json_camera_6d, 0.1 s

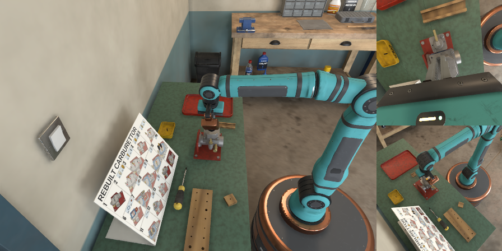R 108 -22 1105, 9 59 80, 98 10 -18, 8. Camera 871, -4 -75 -66
{"arm": {"position": [0.108, -0.022, 1.105], "rotation": [0.190, -0.799, 0.571, 0.978, 0.103, -0.182], "gripper": 0.008}}

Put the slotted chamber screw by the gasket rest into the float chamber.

{"arm": {"position": [0.100, -0.029, 1.105], "rotation": [0.499, -0.728, 0.471, 0.853, 0.317, -0.415], "gripper": 0.007}}
